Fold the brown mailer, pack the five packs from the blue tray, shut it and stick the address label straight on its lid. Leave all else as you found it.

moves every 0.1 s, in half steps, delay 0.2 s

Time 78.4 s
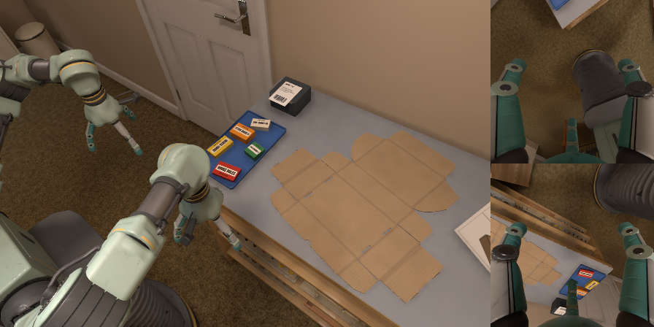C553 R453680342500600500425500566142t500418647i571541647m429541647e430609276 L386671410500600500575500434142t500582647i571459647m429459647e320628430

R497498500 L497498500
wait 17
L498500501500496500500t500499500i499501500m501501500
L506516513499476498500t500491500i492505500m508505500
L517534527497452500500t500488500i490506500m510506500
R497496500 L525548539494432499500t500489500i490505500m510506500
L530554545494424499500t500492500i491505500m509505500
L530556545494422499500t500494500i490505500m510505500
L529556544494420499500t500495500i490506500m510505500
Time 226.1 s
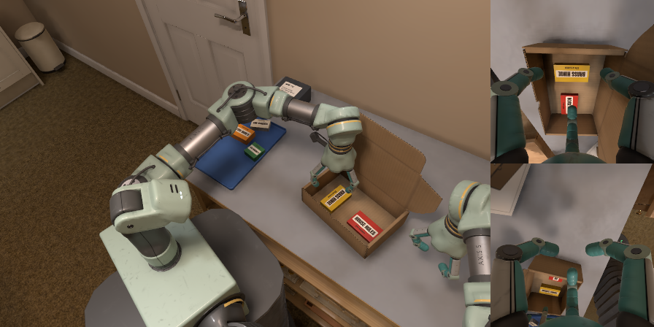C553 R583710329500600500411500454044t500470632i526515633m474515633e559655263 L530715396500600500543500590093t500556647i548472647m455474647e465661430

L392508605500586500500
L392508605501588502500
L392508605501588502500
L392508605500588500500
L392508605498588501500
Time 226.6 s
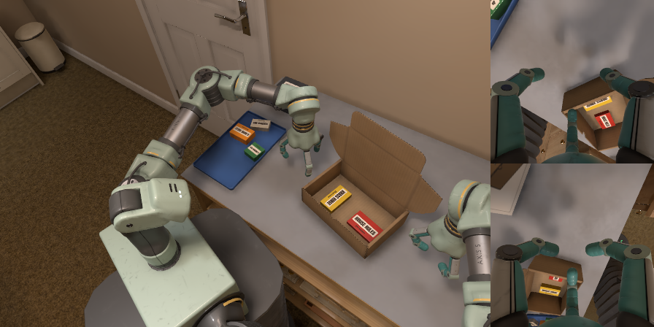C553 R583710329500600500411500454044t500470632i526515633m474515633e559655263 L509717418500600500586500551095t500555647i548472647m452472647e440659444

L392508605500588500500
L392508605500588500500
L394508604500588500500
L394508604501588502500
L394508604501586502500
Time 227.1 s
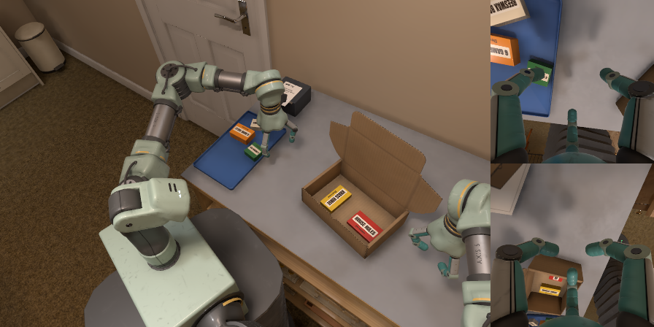C553 R583710329500600500411500454044t500470632i526515633m474515633e559655263 L485720442501600500599499486095t500555647i548472647m452472647e415659451

L391508607501578502500
L394508604500564500500
L422504575500542500500
L455502540
L485498513501510502500
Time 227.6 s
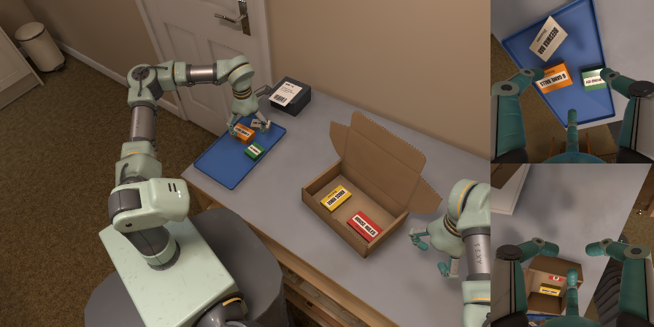C553 R583710329500600500411500454044t500470632i526515633m474515633e559655263 L466721461500600500581500442095t500555647i548472647m452472647e395660451

hold
hold
hold
L500522497t500492500i493504500m507504500
L502548499t500488500i490506500m510506500
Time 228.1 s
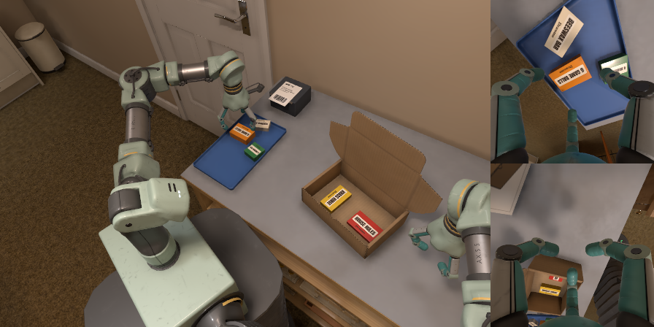C553 R583710329500600499411500454044t500470632i526515633m474515633e559655263 L463722465500600500577500436095t500555647i548472647m452472647e393660451

L503568497t500489500i490506500m510506500
L503572500t500489500i490506500m510506500
L502562499t500488500i490506500m510506500
L500548497t500488500i489506500m511506500
L499528498t500491500i489506500m511506500
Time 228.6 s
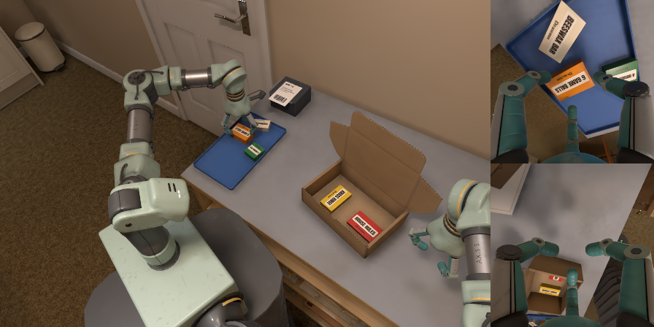C553 R583710329500600499411500454044t500470632i526515633m474515633e559655263 L463732465499600500577500436068t500541647i536479647m464479647e395666452

Lt500499499i496502499m504501499
Lt500496498i490504496m510504496
Lt500492497i485507494m515506494
Li484506495m516506495
hold
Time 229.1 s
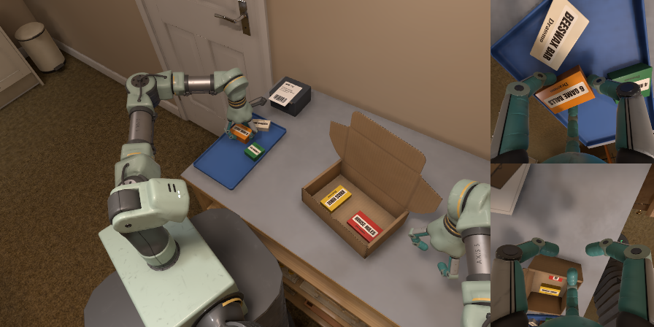C553 R583710329500600500411500454044t500470632i526515633m474515633e559655263 L464737465500600500577500436055t500534646i532483646m467483646e395667452

Lm516505496
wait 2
L499498498i484505496m516504496
L499488498
L499472498
L499440498
L499416498
L497426497i483504495
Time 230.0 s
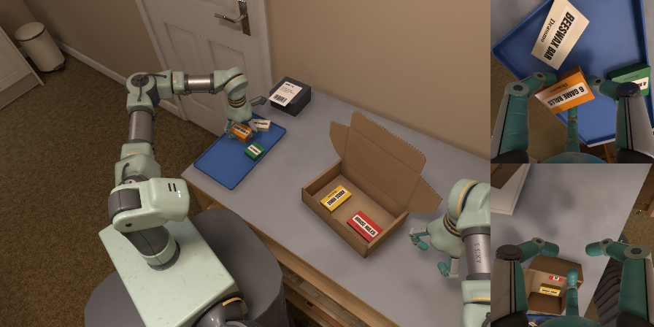C553 R583710329500600499411500454044t500470632i526515633m474515633e559655263 L464732465500600500577500436055t500533646i532483646m468482646e395666452

L497454497
hold
hold
hold
hold
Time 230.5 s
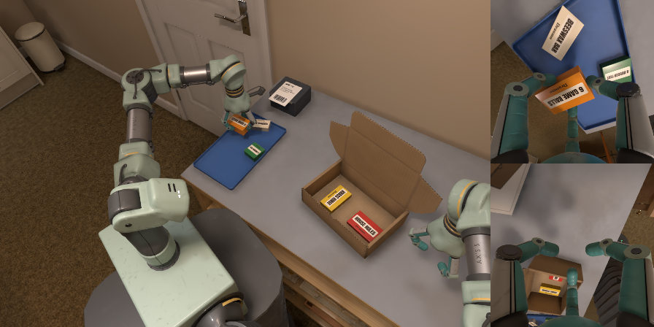C553 R583710329500600499411500454044t500470632i526515633m474515633e559655263 L463725465500600500577500436055t500532646i532482646m468482646e394662451

Lt500494498m516504495
hold
L502496496
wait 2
Lt500496499m517504496
hold
Li484504496m517503496
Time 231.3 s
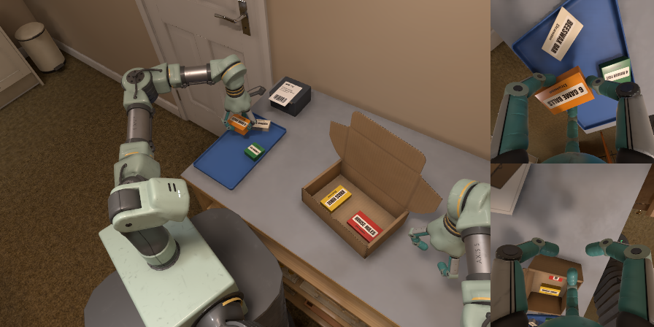C553 R583710329500600499411500454044t500470632i526515633m474515633e559655263 L464725464500600500577500436055t500532646i532481646m468482646e394662451

hold
L516482479500496500500
L549454446500484500500i483504495
L583438410500470500500
L607444385500456500500
L618462373500446500500
L621480368500440500500
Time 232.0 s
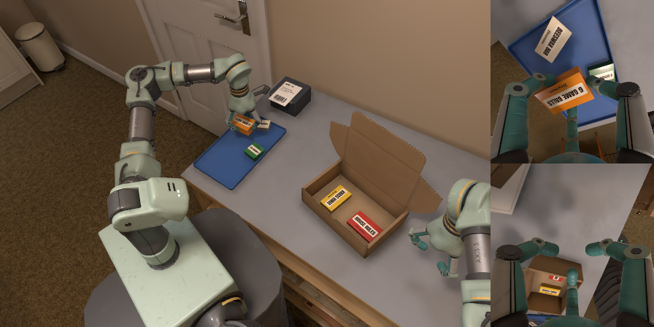C553 R583710329500600499411500454044t500470632i526515633m474515633e559655263 L475718453500600500585500447055t500532646i532481647m468481646e404658451

L624488368500438500500t500497499
L623494366500436500500
L624494368499436498500
L623496366500436497500
L621494368500436497500i483503495
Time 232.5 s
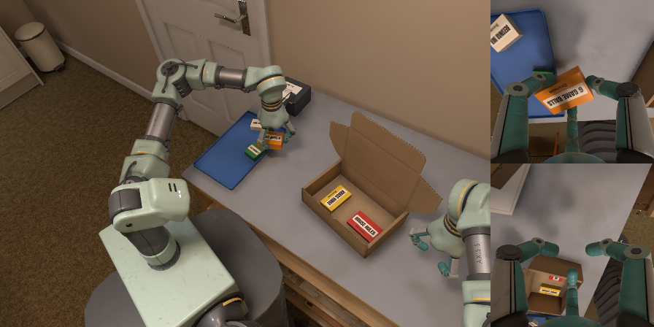C553 R583710329500600499411500454044t500470632i526515633m474515633e559655263 L500715427499600500599501487055t500532646i532481647m468481646e433656447

L621494368500438497500
L621494368499438498500
L624494368499438498500i483504495
L624494368500436500500
L623494369500436500500
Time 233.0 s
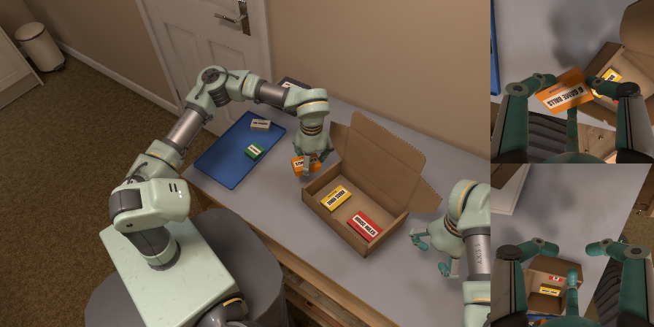C553 R583710329500600499411500454044t500470632i526515633m474515633e559655263 L523714403500600500596500527055t500532646i532481646m468481646e462657431

L621494368502446499500
L620494369500464497500
L599514391
L560548432
L525582471
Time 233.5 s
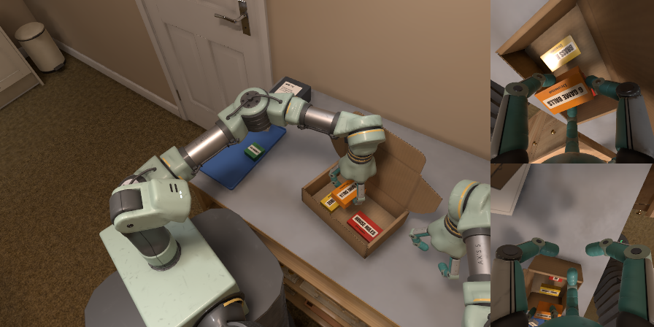C553 R583710329500600500411500454044t500470632i526515633m474515633e559655263 L549714376499600500580501560055t500532646i532481646m468481646e486659401

L505602496
L497594503
L496568501
L496540498
L497524500
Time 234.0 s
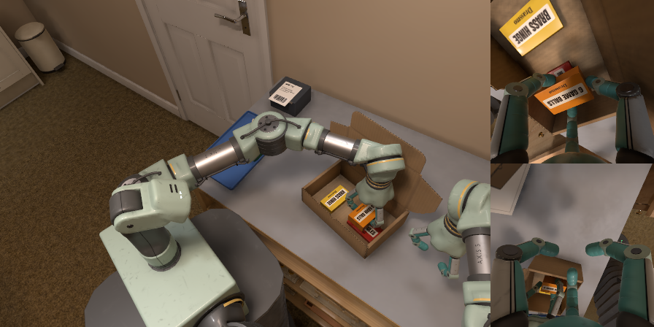C553 R583710329500600499411500454044t500470632i526515633m474515633e559654263 L555732370500600500579500561055t500532646i532481646m468481646e490670398

L496516501
hold
hold
Lm518503496
hold
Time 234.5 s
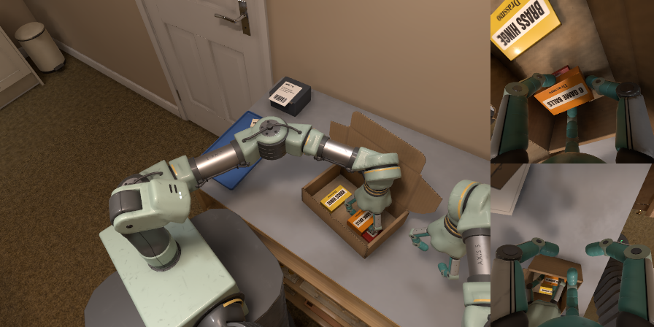C553 R583710329500600500411500454044t500470632i526515633m474515633e559655263 L555734370500600500579500561055t500532646i531481646m468481646e490672398

hold
L497502500t500499500i491502498m509502498
Lt500501500i499500500m500500501
L496500501t500502500i501499500m499499500
L496490501t500503500i502499500m498499500
L496442501t500504500i503498500m497498500
L491392508t500507500i504497500m496497500
L470374536t500507501i504498500
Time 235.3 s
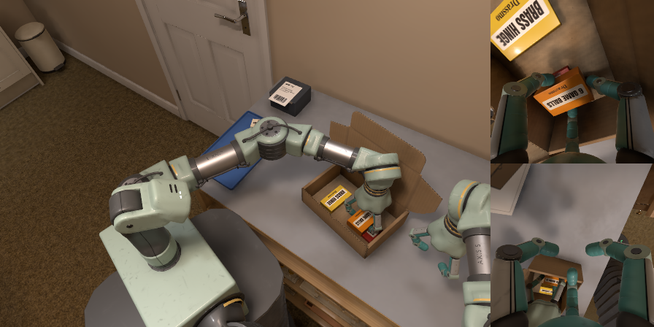C553 R583710329500600500411500454044t500470632i526515633m474515633e559655263 L555733370500600500579500561061t500535646i534480646m465480646e490671398

L441388570i502499501m499499500
L415428607t500503501
L397462630498502501500i500501500e412480628
L389484639498514501500e402496629
L386492642500528500500
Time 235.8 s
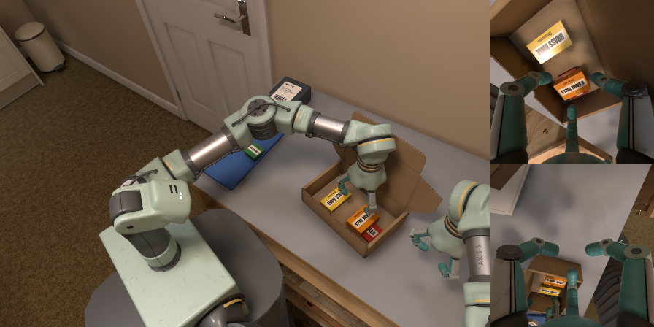C553 R583710329500600500411500454044t500470632i526515633m474515633e559654263 L546714382501600500579499561070t500542647i537478647m462478647e479658413

L386494642501540502500
L386496642501544502500
L388500643500546503500
L389506645498546501500
L393512646500546500500
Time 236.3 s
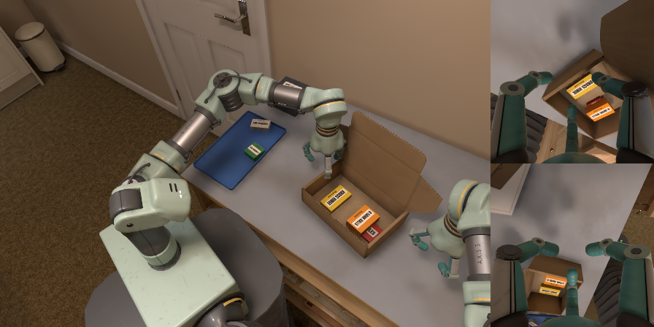C553 R583710329500600500411500454044t500470632i526515633m474515633e559655263 L524713411500600500591499542070t500542647i537479646m463478647e454656437

L396518647500546500500
L396522647501546502500
L396522647501546502500
L396522647500546500500
L397522648500548500500
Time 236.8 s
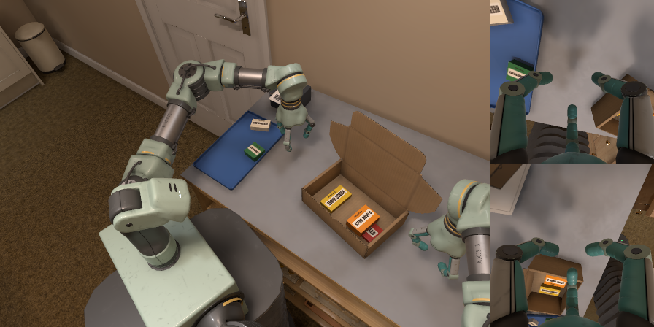C553 R583710329500600500411500454044t500470632i526515633m474515633e559655263 L503717441500600500599500511070t500542647i537479646m463478647e430657448

L399524647500548500500
L402522639501546502500
L429514599503532500500
L460506555
hold
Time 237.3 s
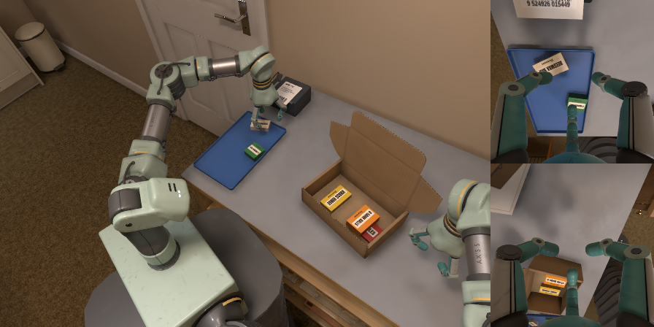C553 R583710329500600500411500454044t500470632i526515633m474515633e559655263 L482722470500600499598500479070t500542647i537479646m463478647e413660451

hold
L499498498500500500500
hold
hold
L506516485
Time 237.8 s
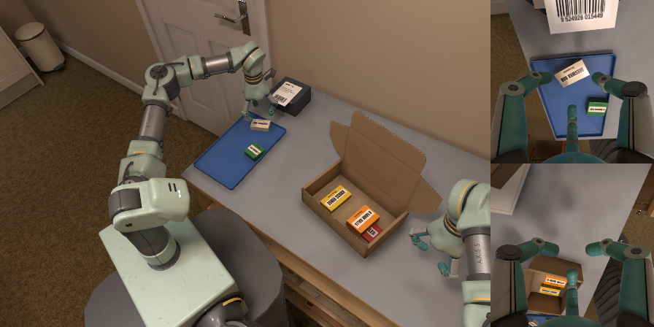C553 R583710329500600499411500454044t500470632i526515633m474515633e559655263 L479723475500600500597500475070t500542647i537479646m463478647e412660451

L512536474
L512554474
L507562484
L502556493
L500546497
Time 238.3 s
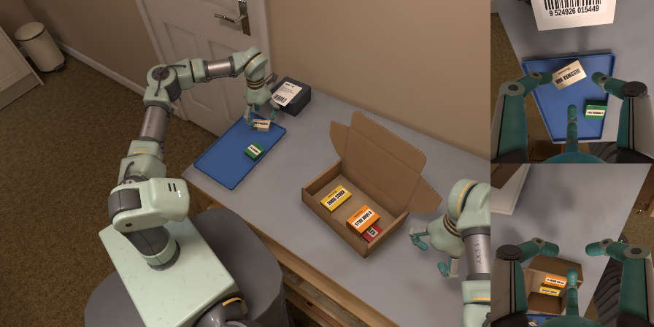C553 R583710329500600499411500454044t500470632i526515633m474515633e559655263 L481730472500600500597500475070t500542647i537479646m463478647e413664452

L499528496
L498514494
L498506494
L498504494
L498506494
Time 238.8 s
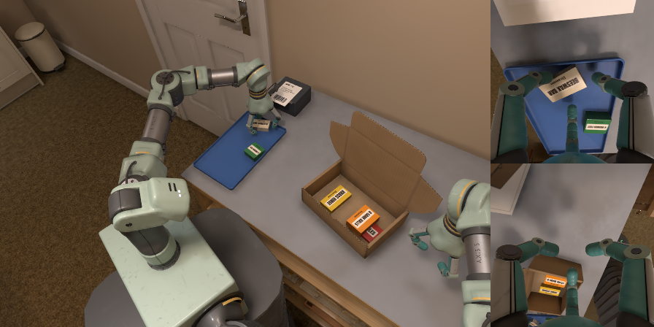C553 R583710329500600499411500454044t500470632i526515633m474515633e559655263 L481737471500600500597500475070t500542647i537479646m463478647e413667452

L496510493
hold
L497504497
hold
hold
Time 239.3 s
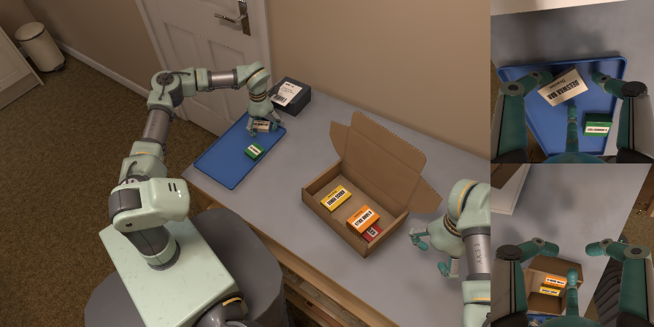C553 R583710329500600499411500454044t500470632i526515633m474515633e559655263 L481738470500600500597500475070t500542647i537479646m463478647e413668452

hold
Lt500496500i496502500m504502500
Lt500495500
Lt500495500i496502500m504503500
Lt500495500i496502500m504503500
Lt500495500i496502500m504503500
